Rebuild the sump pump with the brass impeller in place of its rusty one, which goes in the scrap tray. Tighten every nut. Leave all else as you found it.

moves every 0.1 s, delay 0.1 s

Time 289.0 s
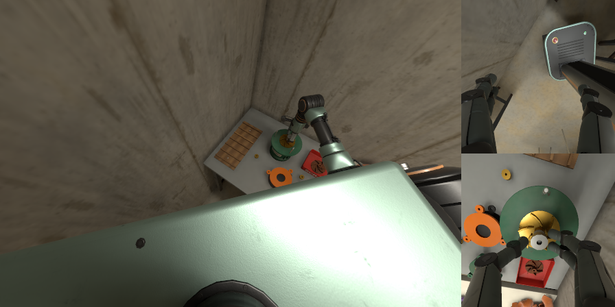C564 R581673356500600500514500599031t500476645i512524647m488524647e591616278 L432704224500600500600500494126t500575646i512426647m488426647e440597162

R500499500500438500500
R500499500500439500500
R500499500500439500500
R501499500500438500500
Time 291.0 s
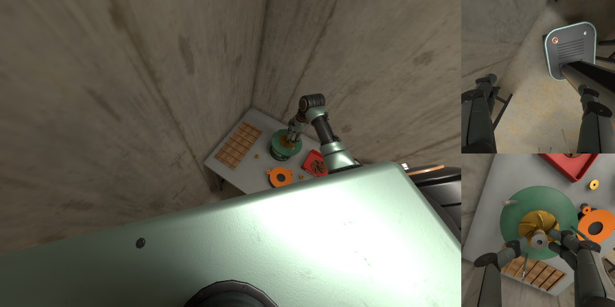C564 R581673357500600500498500400032t500475645i512524647m488524647e591616278 L432704224500600500600500494126t500575646i512426647m488426647e440597162

R500499499500505500500t500507500m500495500
R500499499500509500500i500494500m500495500
R500500499500519500500t500499500i500499500m500495500
R500500499500530500500t500504499i500497499m500498499
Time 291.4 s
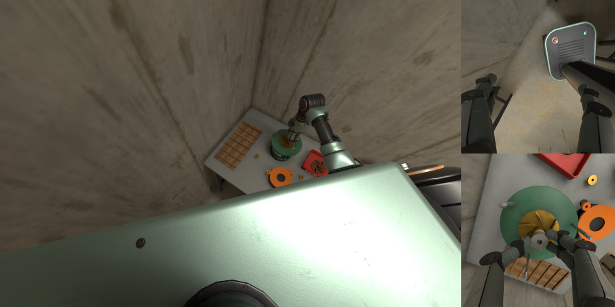C564 R581673357499600500488500401020t500481646i512519647m488519647e591616278 L432704224500600500600500494126t500575646i512426647m488426647e440597162

R500499499500544500500t500511496i500493497m500494497
R501499499500554500500t500517493i500488495m500490495
R501499499500560499500t500513495i500491497m500493497
R500499498500560499500
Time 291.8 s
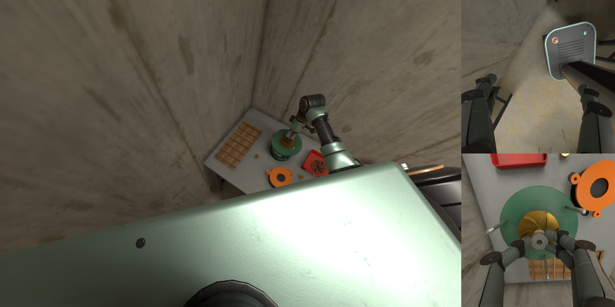C564 R581673357500600500424500435018t500483645i512518646m488517646e591616278 L432704224500600500600500494126t500575646i512426647m488426647e440597162

R500498498500562500500i500491497m500493498
R500499498501561500500
R499499498500562500500
R499499498500561500500
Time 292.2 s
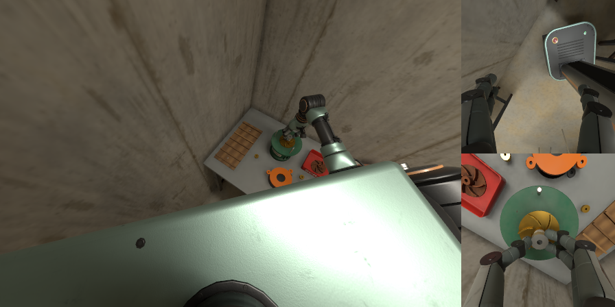C564 R581673356500600500401500516018t500483645i512518647m488517646e591616278 L432704224500600500600500494126t500575646i512426647m488426647e440597162

R499499499500560500500
R499499499500560500500
R499499499500561500500
R499499499500560500500
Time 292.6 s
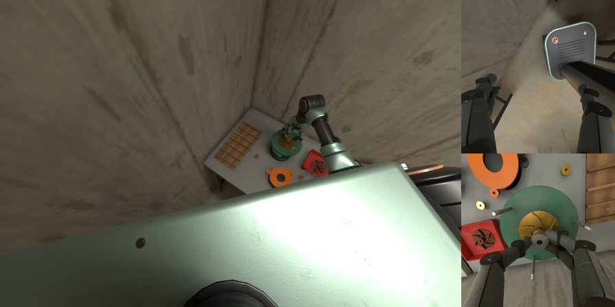C564 R581673356500600500438500578018t500483645i512518647m488517646e591616278 L432704224500600500600500494126t500575646i512426647m488426647e440597162

R498499499500560499500
R498499500500561499500
R499499500500562500500
R499499500500562500500
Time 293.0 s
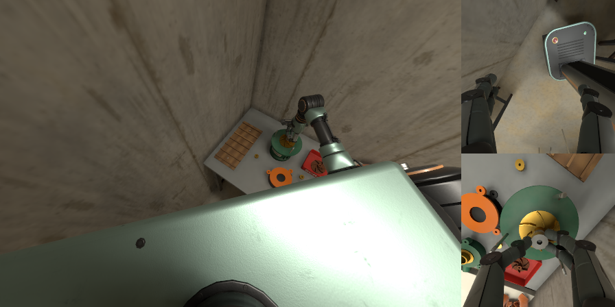C564 R580673356500600499528500596018t500483645i512518646m488517646e591616278 L432704224500600500600500494126t500575646i512426647m488426647e440597162

R499499500500560500500
R499499500500560500500
R500499500500561500500
R500499500500561500500
